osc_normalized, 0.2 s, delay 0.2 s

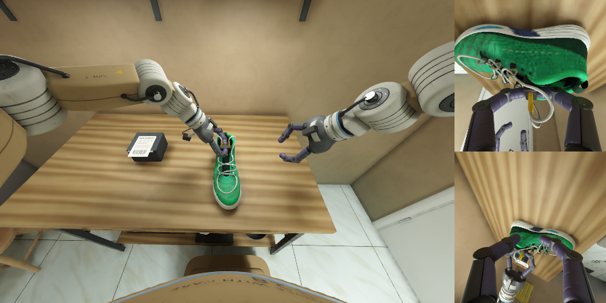R 425 -173 182, 39 42 -82, -91 1 -42, 31, tips 0 -25 146, 0 23 147. L 473 0 122, 1 -57 -82, 100 3 0, 13, tips 0 16 129, 0 -14 131. Base. Head 0 48. Camera 106 -1 521, 67 0 -75, 0 -100 0

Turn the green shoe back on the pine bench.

[0.000, 0.000, 0.000, 0.000, 0.000, 0.000, 0.50, 0.000, 0.000, 0.000, 0.000, 0.000, 0.000, 0.024, 0.033, 0.013, 0.081, 0.043, 0.266, 0.99, 0.000, 0.000, 0.000, 0.000, 0.000, 0.000, 0.000, 0.000, 0.000, 0.000, 0.000]
